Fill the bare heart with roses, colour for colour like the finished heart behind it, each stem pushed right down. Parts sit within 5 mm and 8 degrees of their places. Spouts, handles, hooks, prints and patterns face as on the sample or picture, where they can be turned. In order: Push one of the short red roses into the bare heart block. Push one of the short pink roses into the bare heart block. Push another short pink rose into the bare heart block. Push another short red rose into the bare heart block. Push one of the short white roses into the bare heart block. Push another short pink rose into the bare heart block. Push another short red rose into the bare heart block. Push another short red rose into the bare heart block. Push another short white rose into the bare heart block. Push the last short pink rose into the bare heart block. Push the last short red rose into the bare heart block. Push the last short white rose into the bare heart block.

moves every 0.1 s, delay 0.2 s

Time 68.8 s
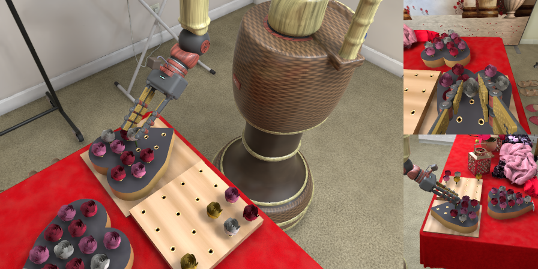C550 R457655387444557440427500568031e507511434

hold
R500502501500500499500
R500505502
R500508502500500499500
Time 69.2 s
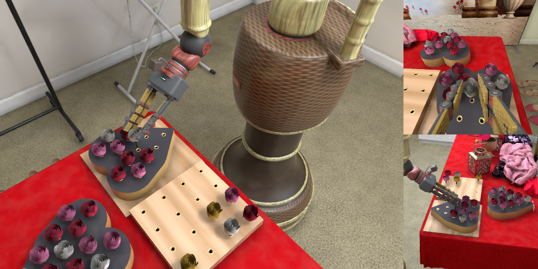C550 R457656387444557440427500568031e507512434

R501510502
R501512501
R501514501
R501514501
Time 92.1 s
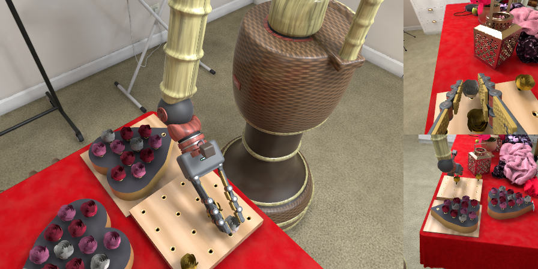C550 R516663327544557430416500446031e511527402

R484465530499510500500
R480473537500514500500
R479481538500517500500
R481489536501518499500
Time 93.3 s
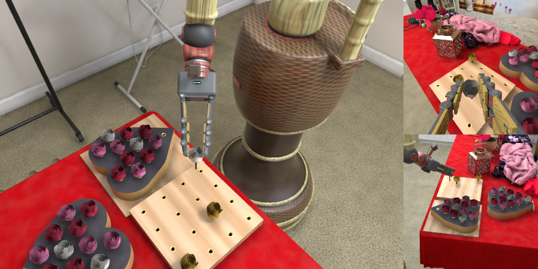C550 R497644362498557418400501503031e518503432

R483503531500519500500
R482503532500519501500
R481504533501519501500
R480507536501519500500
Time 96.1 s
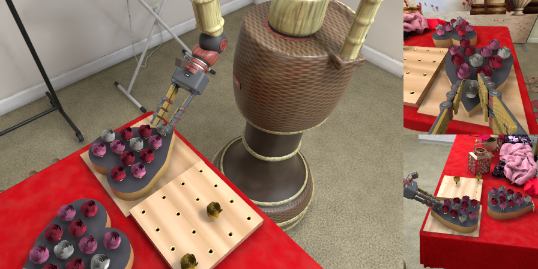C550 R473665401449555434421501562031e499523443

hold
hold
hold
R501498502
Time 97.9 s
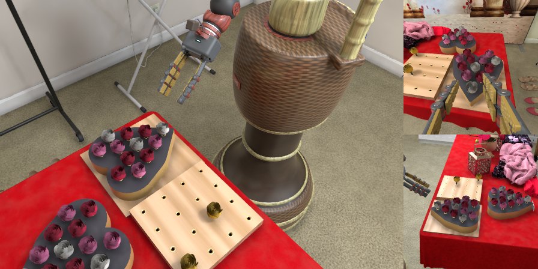C550 R482643412449557435422501562055e515499456

hold
hold
hold
hold
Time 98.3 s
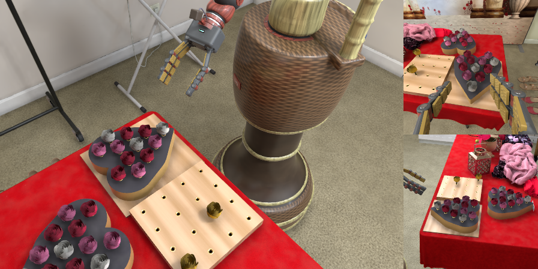C550 R484639415450557435422502562080e518496459

hold
hold
hold
hold
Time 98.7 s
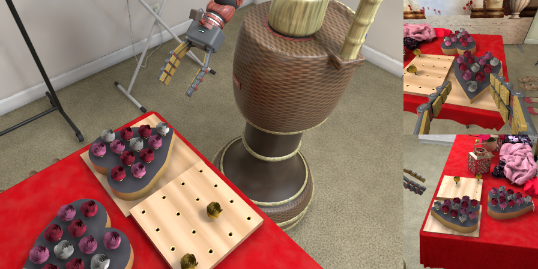C550 R484639415450557435422502562080e518496459

hold
hold
hold
hold
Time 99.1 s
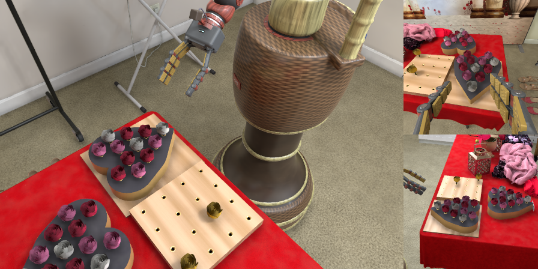C550 R484639415450557435422502562080e518496459

done
